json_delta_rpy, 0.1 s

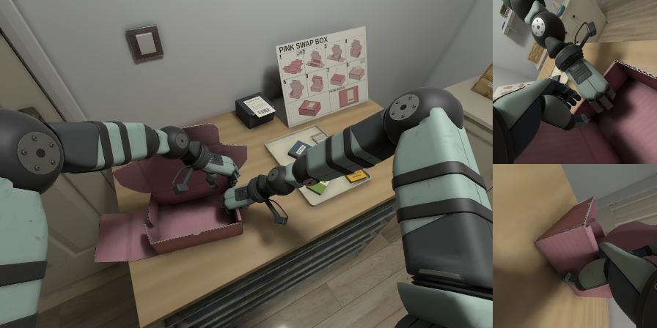R 492 -76 22, 30 8 -95, 9 99 11, 4, tips 12 27 105, 22 42 104, 5 44 102, -10 47 101. L 521 -57 108, 8 1 -100, 3 100 1, 28, tips 13 -19 105, 18 -59 105, 3 -60 105, -10 -60 102. Base. Head -14 49. Camera 132 -23 635, 64 -16 -75, -25 -97 0

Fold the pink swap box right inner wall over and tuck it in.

{"right": {"position": {"x": -0.2, "y": 0.7, "z": 0.2}, "grip": 0.00}, "left": {"position": {"x": -0.3, "y": 0.4, "z": -0.1}}}
